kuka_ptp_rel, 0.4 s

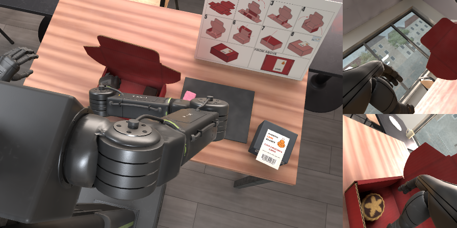R joints 35 28 -97 111 -6 -74 70, 329 -6 905, 6 -12 -99, 89 46 0, 79, tips 12 -7 104, 20 83 106, 5 86 105, -8 34 55, -18 33 50. L joints -48 36 1 121 0 14 20, 331 233 1014, 66 -26 -70, -62 34 -71, 48, tips 13 -9 104, 17 -69 106, 3 -70 105, -10 -70 102, -23 -72 92. Torso joints 926. Base. Camera 25 -288 1812, 29 7 -95, 22 -98 -1

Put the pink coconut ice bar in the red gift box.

R: PTP_REL {A1 -4.31, A2 16.08, A3 2.54, A4 6.56, A5 -4.78, A6 2.75, A7 13.24}
R: GRIP(80.6)
L: PTP_REL {A1 0.07, A2 0.03, A3 -0.03, A4 -0.24, A5 0.03, A6 0.20, A7 0.04}
L: GRIP(47.7)
